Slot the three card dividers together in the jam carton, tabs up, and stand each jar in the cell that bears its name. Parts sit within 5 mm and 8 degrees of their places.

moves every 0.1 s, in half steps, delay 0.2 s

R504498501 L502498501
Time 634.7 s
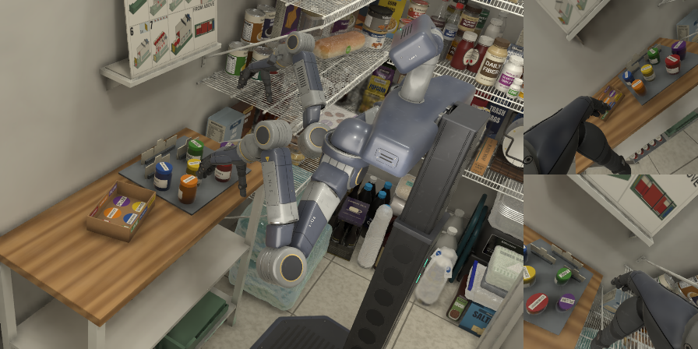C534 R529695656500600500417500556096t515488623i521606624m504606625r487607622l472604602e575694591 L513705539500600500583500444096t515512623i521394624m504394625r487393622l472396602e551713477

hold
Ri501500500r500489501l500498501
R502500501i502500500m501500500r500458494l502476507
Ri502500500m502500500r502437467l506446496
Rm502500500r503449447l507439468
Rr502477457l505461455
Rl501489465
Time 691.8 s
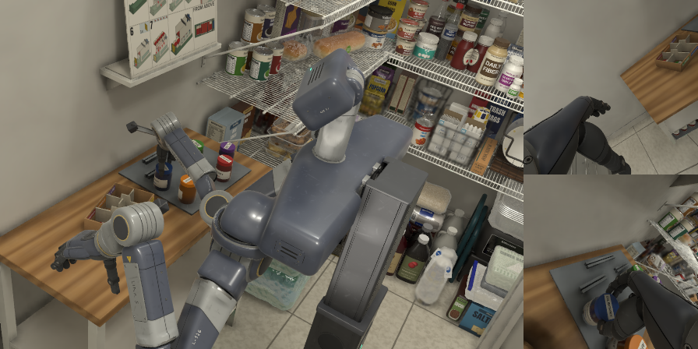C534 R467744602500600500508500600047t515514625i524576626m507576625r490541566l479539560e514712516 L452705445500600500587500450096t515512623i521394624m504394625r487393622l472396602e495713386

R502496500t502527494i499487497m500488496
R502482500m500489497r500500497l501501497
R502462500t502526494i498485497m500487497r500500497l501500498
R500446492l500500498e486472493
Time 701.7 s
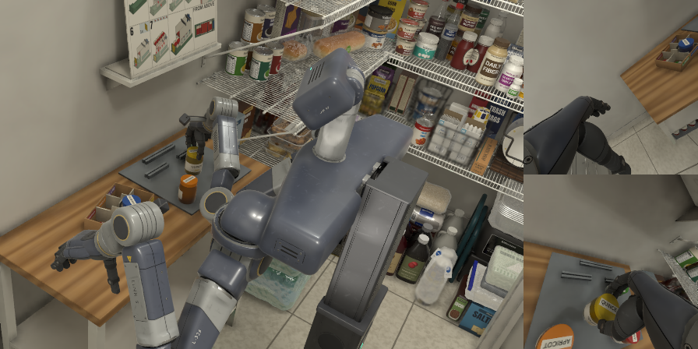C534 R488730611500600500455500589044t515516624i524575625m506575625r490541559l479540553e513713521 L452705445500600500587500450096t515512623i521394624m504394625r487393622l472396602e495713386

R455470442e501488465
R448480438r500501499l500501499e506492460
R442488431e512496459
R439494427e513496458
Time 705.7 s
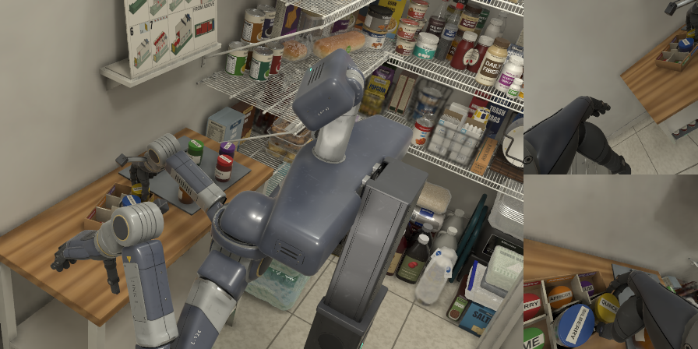C534 R455745572500600500454500589056t515510624i524581625m506581625r490542557l478541551e526720503 L452705445500600500587500450096t515512623i521394624m504394625r487393622l472396602e494713386

R504496499r499500503
R504482499l500500502
R505468503r500500502e487482495
R514464517500502500500e485482497
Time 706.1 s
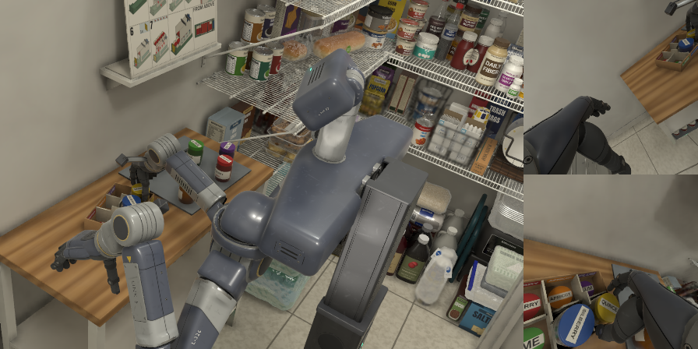C534 R455745571500600500454500589063t515507624i524586625m506585625r490541562l478539556e526720503 L452705445500600500587500450096t515512623i521394624m504394625r487393622l472396602e494713386

R528468535r500500502l501500502e487490507
R547480555500502500500m501500500r500499501e491500516
R561490573500504500500r500499501e491506524
R567496582500504500500r500499501e490508531
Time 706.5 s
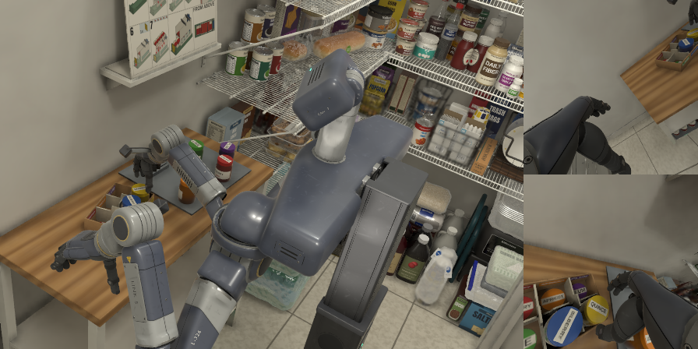C534 R457739575500600500454500589063t515507624i524586625m506585625r490541564l478539558e523717503 L452705444500600500587500450096t515512623i521394624m504394625r487393622l472396602e494713386

R567498582500504500500e489506535
R567500582500506500500e488504537
R567500582e485502542
R567500582500504500500e483500547
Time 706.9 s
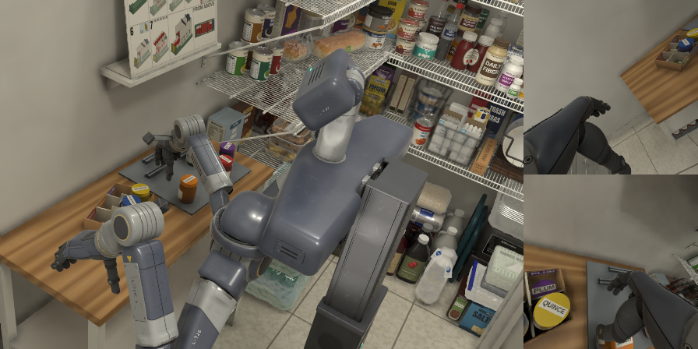C534 R471737592500600500457500590063t515507624i524586625m507585625r490540566l479539559e521719509 L452705445500600500587500450096t515512623i521394624m504394625r487393622l472396602e494713386

R567498582502506500500e484498550
R566498580502506500500e485496554
R566500580500504500500e484494559
R567500582500504500500e485492565
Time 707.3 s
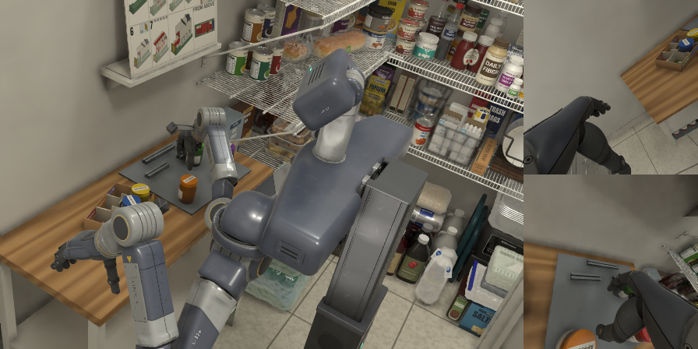C534 R486737612500600500461500592063t515508624i524586625m507585625r490540566l479539559e517718523 L452705445500600500587500450096t515512623i521394624m504394625r487393622l472396602e495713386

R565500582500506500500e490490568
R564498580e492488569
R566498580502504502500e497488570
R561500573502504502500e500488567
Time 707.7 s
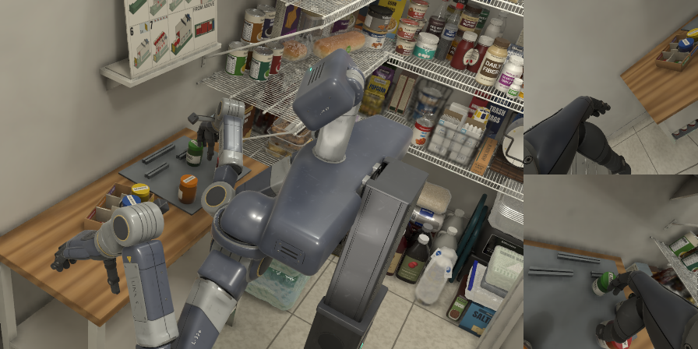C534 R500737629500600500464500593063t515508624i524586625m507585625r490540566l479539559e514716538 L452705445500600500587500450096t515512623i521394624m504394625r487393622l472396602e495713386

R552498562500504500500
R539498547
R527498529
R513500514
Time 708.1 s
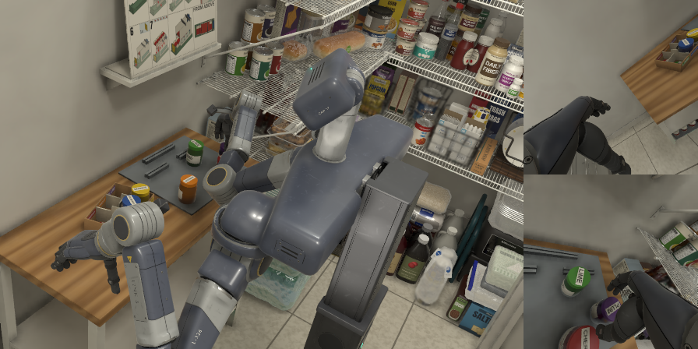C534 R511737643500600500466500594063t515508624i524586625m507585625r490540566l479539559e514714549 L452705445500600500587500450096t515512623i521394624m504394625r487393622l472396602e495713386

hold
hold
hold
hold
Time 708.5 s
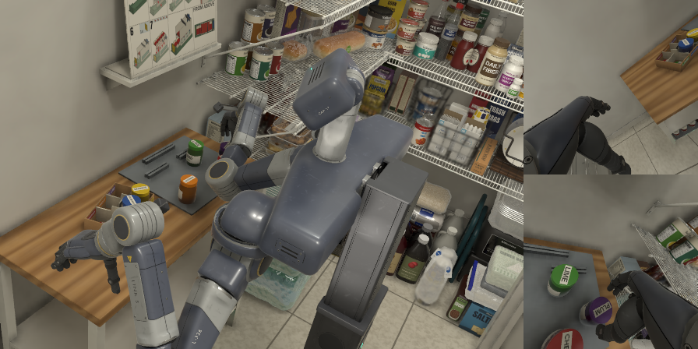C534 R514737647500600500467500594063t515508624i524586625m507585625r490540566l479539559e515713553 L452705445500600500587500450096t515512623i521394624m504394625r487393622l472396602e495713386

hold
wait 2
R502514498
R502530500
R502532500
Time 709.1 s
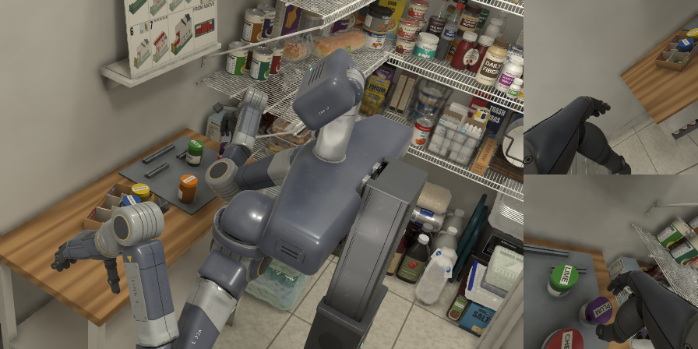C534 R514737647500600500467500594063t515508624i524586625m507585625r490540566l479539559e515713553 L452705445500600500587500450096t515512623i521394624m504394625r487393622l472396602e495713386

R504526499
R502514500
hold
hold
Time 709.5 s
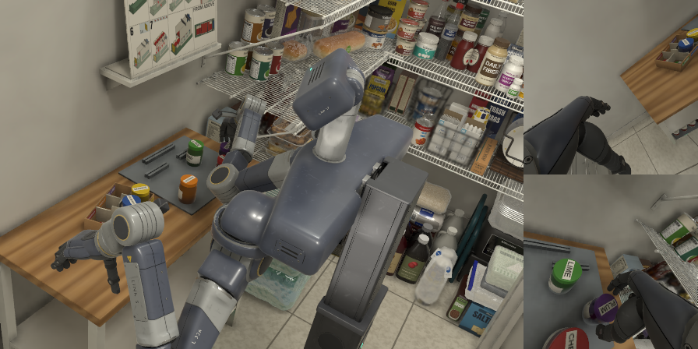C534 R515743647500600500467500594063t515508624i524586625m507585625r490540566l479539559e517716551 L452705445500600500587500450096t515512623i521394624m504394625r487393622l472396602e495713386

hold
Rt500506500i500495500m500495500
hold
Ri500495500m500495500
Rt500504500i500495500m500495500
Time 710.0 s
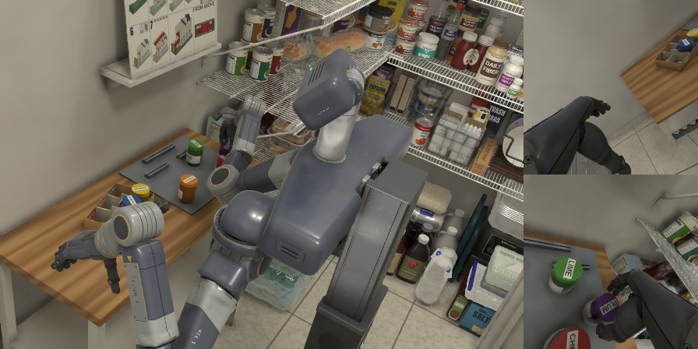C534 R514744647500600500467500594056t515512624i524582625m507582625r490540566l479539559e517716551 L452705445500600500587500450096t515512623i521394624m504394625r487393622l472396602e495713386

Rt500504500i500495500m500495500
Rt500504500i500495500m500495500
Rt500499500i500495500m499500500
Rt500504500i499498500m500498500
Rt501515498i499494499m500493498r500500498l500500498
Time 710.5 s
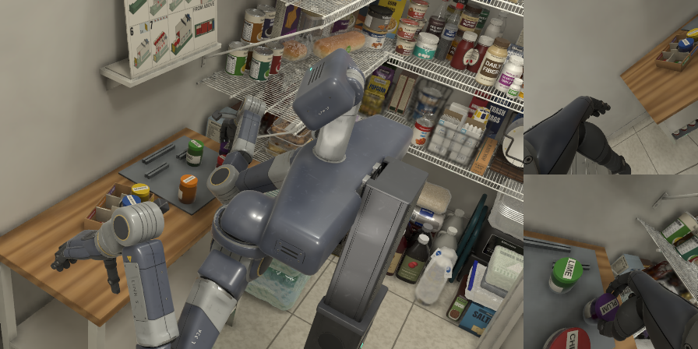C534 R514744647500600500467500594047t515514624i524576626m506577625r490540566l479539559e517716551 L452705445500600500587500450096t515512623i521394624m504394625r487393622l472396602e495713386

Rt502525495i499490498m500489497r500500497
R502488500t502526494i499488497m499488496l501500497
R502470500t502527494i499486498m499486497r500500497
R499450496500502502500i498486497m500486496r500500497l501501498e482474504
R494436491l500500498
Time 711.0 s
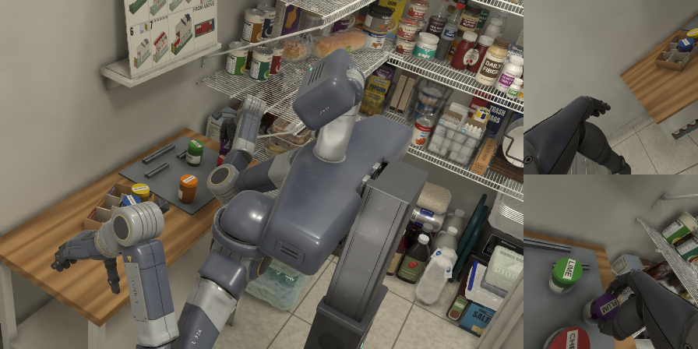C534 R514742647500600500467500594044t515517624i524575625m506576625r490540563l479539556e516715551 L452705445500600500587500450096t515512623i521394624m504394625r487393622l472396602e495713386

R486434483500502500500r500500497l500500498
R478442476
R469450470500502500500r500501497l500501498
R461454461500504500500
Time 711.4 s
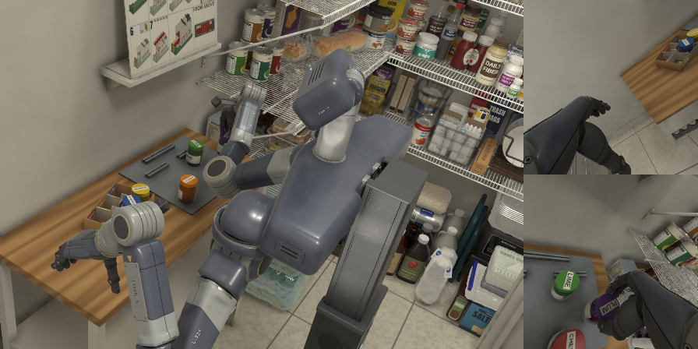C534 R511729643500600500468500595044t515516624i524574625m506575625r490540559l479540554e512710551 L452705445500600500587500450096t515512623i521394624m504394625r487393622l472396602e495713386

R453460451e482484457
R445466444500502500500i499488498r500501498l500501498
R437474438500504500500
R432482433
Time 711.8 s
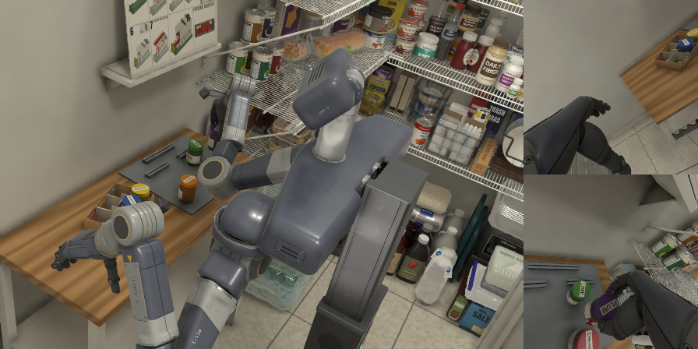C534 R502721635500600500470500595044t515516624i524574625m506575625r490541558l478541553e509707545 L452705445500600500587500450096t515512623i521394624m504394625r487393622l472396602e495713386

R427488428500504500500r499502499
R425492426500504500500e501500440
R424496424500504500500e502498442
R424496424500504500500e504498450
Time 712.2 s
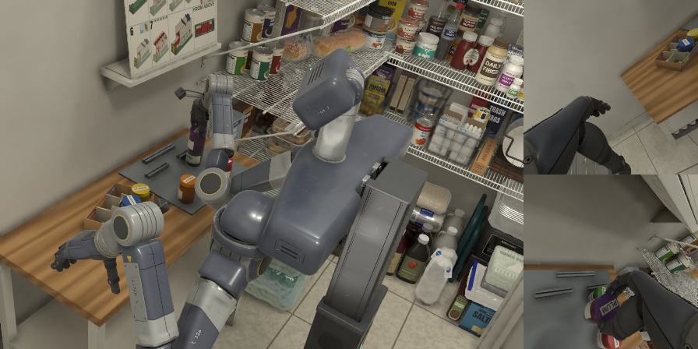C534 R484718618500600501473499596044t515516624i524575625m507576625r490543556l478542551e509707529 L452705445500600500587500450096t515512623i521394624m504394625r487393622l472396602e495713386

R425498426e505498458
R425498426500504500500e502490463
R425498426
R425496426500504500500
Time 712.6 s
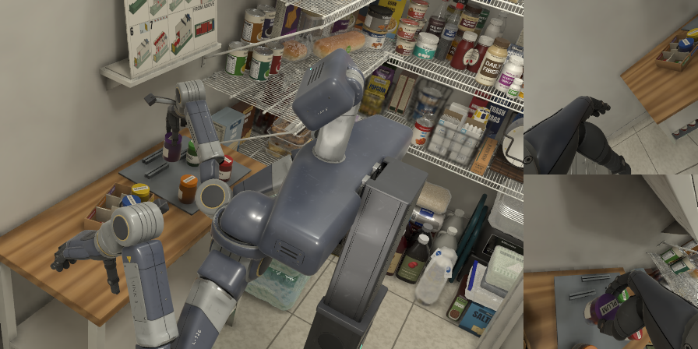C534 R467718601501600501476499597044t515516624i524575625m507576625r490543556l478542551e510707519 L452705445500600500587500450096t515512623i521394624m504394625r487393622l472396602e495713386

R427498426
R427498426498504500500
R430502431
R440512439500502502500e494480489
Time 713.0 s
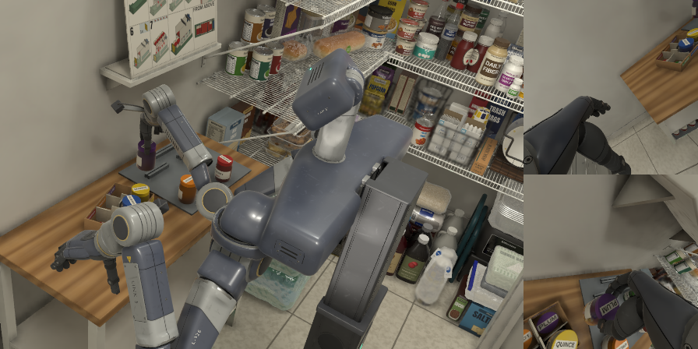C534 R452718587501600501478499598044t515516624i524575625m507576625r490543556l478542551e510705515 L452705445500600500587500450096t515512623i521394624m504394625r487393622l472396602e495713386

R458522456500502502500e498488490
R478526476
R494520493
R500510500
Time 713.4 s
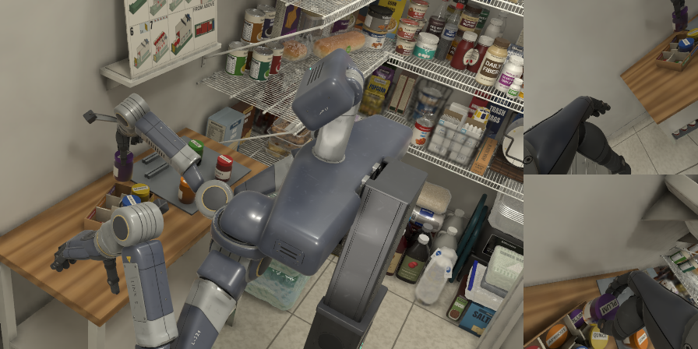C534 R440722575501600501480499598044t515516624i524575625m507576625r490543556l478542551e509701513 L452705444500600500587500450096t515512623i521394624m504394625r487393622l472396602e495713386

hold
hold
hold
hold
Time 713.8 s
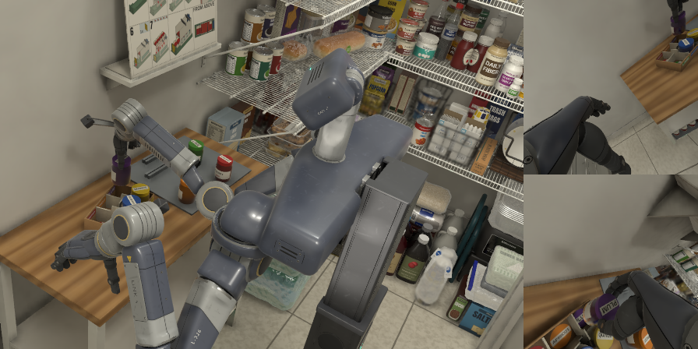C534 R439724575500600501480499598044t515516624i524575625m507576625r490543556l478542551e509702513 L452705445500600500587500450096t515512623i521394624m504394625r487393622l472396602e495713386

R504496501
hold
R506496501
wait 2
R502496502
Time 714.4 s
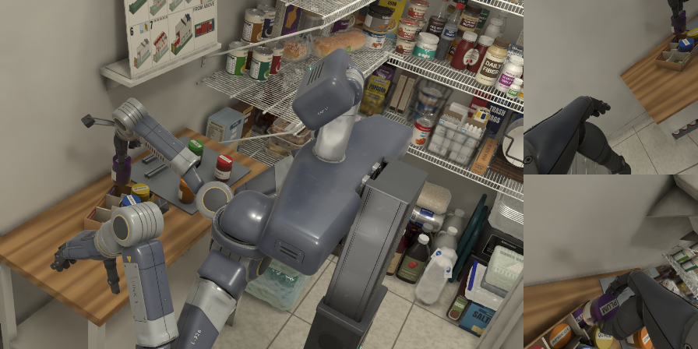C534 R440724575500600501480499598044t515516624i524575625m507576625r490543556l478542551e509702513 L452705445500600500587500450096t515512623i521394624m504394625r487393622l472396602e495713386

R502500502
R500514502500502498500
R500530502
R502534502498500500500
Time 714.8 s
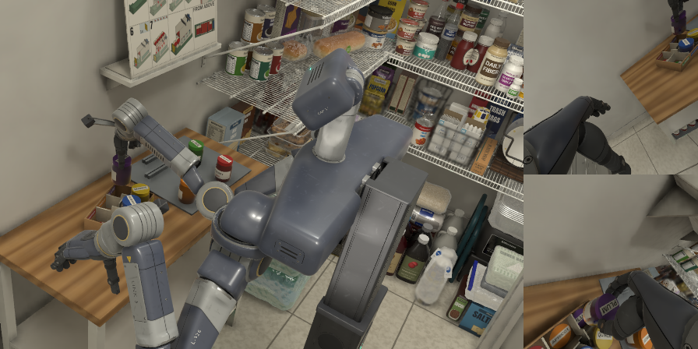C534 R439725575501600501481499598044t515516624i524575625m507576625r490543556l478542551e509702513 L452705445500600500587500450096t515512623i521394624m504394625r487393622l472396602e495713386

R502532502
R502528500500500500500
R504528499
R504536501
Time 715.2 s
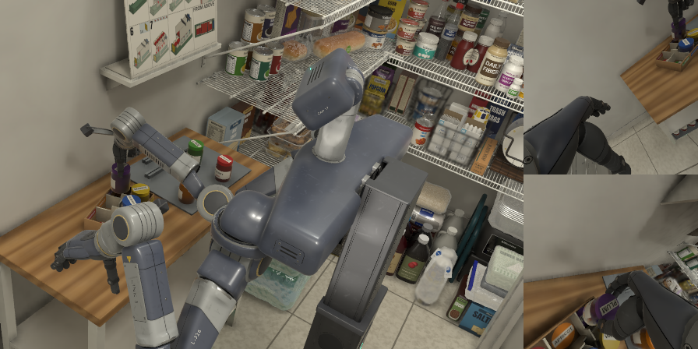C534 R439732575501600500481500598044t515516624i524575625m507576625r490543556l478542551e510705514 L452705445500600500587500450096t515512623i521394624m504394625r487393622l472396602e495713386

R504542501
R504538501
R504530499
R504522499
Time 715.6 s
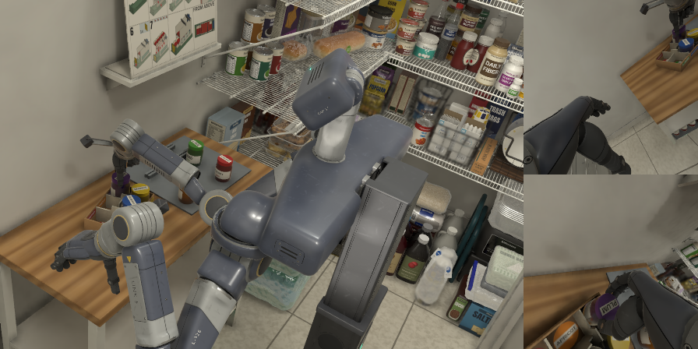C534 R439741575502600500481500598044t515516624i524575625m507576625r490543556l478542551e513710514 L452705445500600500587500450096t515512623i521394624m504394625r487393622l472396602e495713386

R504514499
R502506502
hold
hold
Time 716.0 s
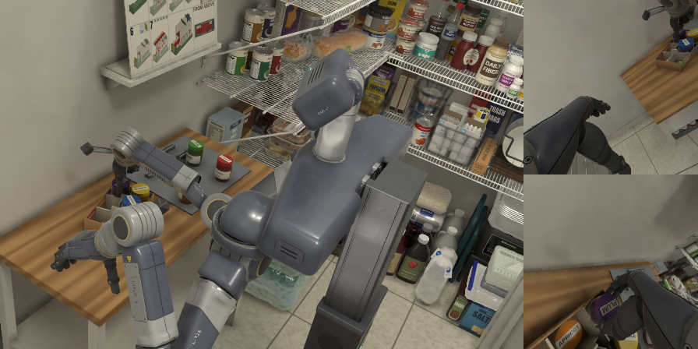C534 R440745575501600500481500598044t515517624i524575625m507576625r490543556l478542551e514711515 L452705445500600500587500450096t515512623i521394624m504394625r487393622l472396602e495713386

hold
R502498502
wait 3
Rt501517497i499492498m499492498
R502500500t500503500i500499500m500499500
Rt500499500i500501500m500501500
Rt500498500i500503500m500502500
Rt500497500i500504500m500503500
Rt500495500i500507500m500506500r500499501l500499501
